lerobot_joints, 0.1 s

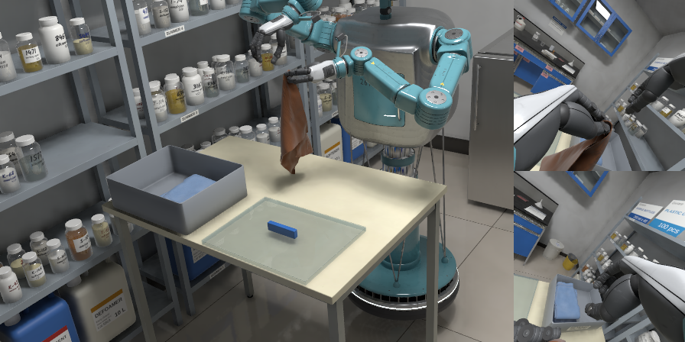R joints 132 31 -88 111 69 -112 101, 499 -169 451, 29 -12 -95, 80 -51 31, 30, tips 15 24 124, 21 69 125, 4 69 125. L joints 77 16 -71 127 6 -74 150, 459 -116 393, 28 -95 -14, -96 -28 0, 0, tips 16 -41 125, 21 -51 126, 4 -46 124. Torso joints 301. Base. Camera 1858 994 953, -66 -61 -44, -63 76 -12
{"right_j1.pos": 131.6, "right_j2.pos": 31.4, "right_j3.pos": -88.3, "right_j4.pos": 111.2, "right_j5.pos": 69.5, "right_j6.pos": -112.0, "right_j7.pos": 100.7, "right_grip.pos": 31, "right_thumb_x.pos": 14.8, "right_thumb_y.pos": 24.2, "right_thumb_z.pos": 124.1, "right_index_x.pos": 21.4, "right_index_y.pos": 68.8, "right_index_z.pos": 124.9, "right_middle_x.pos": 4.1, "right_middle_y.pos": 69.2, "right_middle_z.pos": 125.3, "left_j1.pos": 76.9, "left_j2.pos": 16.1, "left_j3.pos": -70.6, "left_j4.pos": 127.2, "left_j5.pos": 5.7, "left_j6.pos": -73.9, "left_j7.pos": 149.7, "left_grip.pos": 0, "left_thumb_x.pos": 15.6, "left_thumb_y.pos": -40.6, "left_thumb_z.pos": 124.9, "left_index_x.pos": 21.4, "left_index_y.pos": -51.0, "left_index_z.pos": 125.9, "left_middle_x.pos": 4.2, "left_middle_y.pos": -46.1, "left_middle_z.pos": 123.8, "t1.pos": 301.1, "forward.pos": 0.0, "left.pos": 0.0, "turn_left.pos": 0.0}

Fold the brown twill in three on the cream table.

{"right_j1.pos": 133.5, "right_j2.pos": 33.6, "right_j3.pos": -89.7, "right_j4.pos": 112.0, "right_j5.pos": 69.8, "right_j6.pos": -108.8, "right_j7.pos": 97.9, "right_grip.pos": 32, "right_thumb_x.pos": 14.9, "right_thumb_y.pos": 23.9, "right_thumb_z.pos": 124.2, "right_index_x.pos": 21.4, "right_index_y.pos": 69.8, "right_index_z.pos": 124.9, "right_middle_x.pos": 4.1, "right_middle_y.pos": 70.2, "right_middle_z.pos": 125.3, "left_j1.pos": 76.9, "left_j2.pos": 16.1, "left_j3.pos": -70.6, "left_j4.pos": 127.2, "left_j5.pos": 5.7, "left_j6.pos": -74.0, "left_j7.pos": 149.7, "left_grip.pos": 0, "left_thumb_x.pos": 19.4, "left_thumb_y.pos": -72.7, "left_thumb_z.pos": 108.7, "left_index_x.pos": 18.6, "left_index_y.pos": -28.7, "left_index_z.pos": 115.1, "left_middle_x.pos": 4.9, "left_middle_y.pos": -39.0, "left_middle_z.pos": 119.7, "t1.pos": 301.0, "forward.pos": 0.0, "left.pos": 0.2, "turn_left.pos": 0.0}
